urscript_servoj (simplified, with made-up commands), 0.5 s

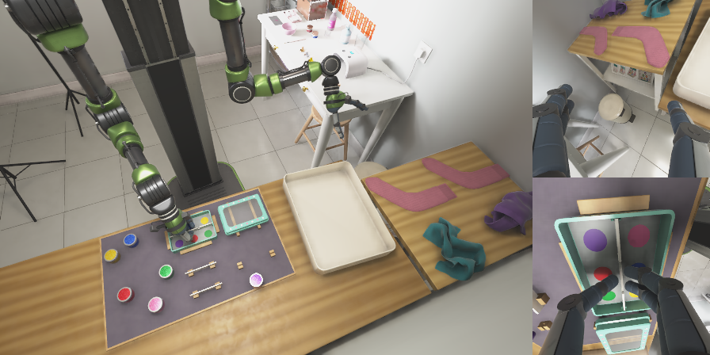R joints -9 -10 104 2 -57 -163, 453 -130 839, -6 21 -98, -99 7 8, 7, tips 0 -13 145, 12 12 146, -12 12 146. L joints 71 -2 109 43 -99 25, 353 615 971, 58 51 -64, 33 -86 -39, 126, tips 0 75 145, 12 -74 147, -12 -74 147. Torso joints 711. Base. Camera 894 -72 1751, -48 27 -84, 45 89 3
right: servoj([-0.1513, -0.1663, 1.8074, 0.0345, -0.9920, -2.8503])
right: rq_move(240)
right: set_thumb([0.000, -0.013, 0.145])
right: set_index([0.012, 0.012, 0.146])
right: set_middle([-0.012, 0.012, 0.146])
left: servoj([1.2341, -0.0402, 1.9108, 0.7486, -1.7286, 0.4353])
left: rq_move(0)
left: set_thumb([0.000, 0.075, 0.145])
left: set_index([0.012, -0.074, 0.147])
left: set_middle([-0.012, -0.074, 0.147])
set_torso([0.711])
set_base([0.000, 0.000, 0.0000])

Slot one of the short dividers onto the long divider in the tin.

right: servoj([-0.1394, 0.0262, 1.7437, 0.0299, -1.1091, -2.8503])
right: rq_move(228)
right: set_thumb([0.000, -0.016, 0.145])
right: set_index([0.012, 0.015, 0.147])
right: set_middle([-0.012, 0.014, 0.147])
set_base([0.000, 0.000, 0.0001])
